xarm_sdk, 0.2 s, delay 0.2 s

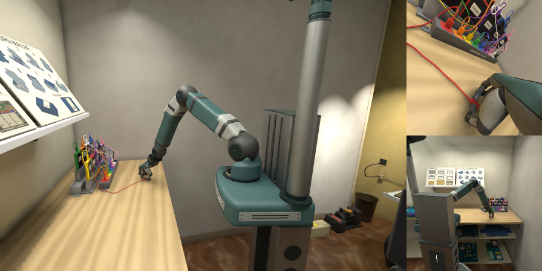R 514 -414 -5, -2 -7 -100, 78 -62 3, 1, tips 18 35 106, 19 58 107, 6 45 63. Base. Camera 251 696 501, -6 -98 -20, -100 6 3
arm.set_servo_cartesian([513.9, -414.3, -4.6, 178.3, 4.0, 51.5])
arm.set_gripper_position(11)
arm.move_thumb(17.8, 35.4, 105.6)
arm.move_index(19.1, 58.3, 107.1)
arm.move_middle(6.5, 45.0, 63.4)
base.move(0.0, 0.0, 0.0)

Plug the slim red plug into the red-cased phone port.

arm.set_servo_cartesian([513.9, -414.2, -8.7, 178.4, 3.9, 51.6])
arm.set_gripper_position(5)
arm.move_thumb(17.8, 34.8, 105.6)
arm.move_index(19.0, 58.8, 107.0)
arm.move_middle(6.5, 45.0, 63.6)
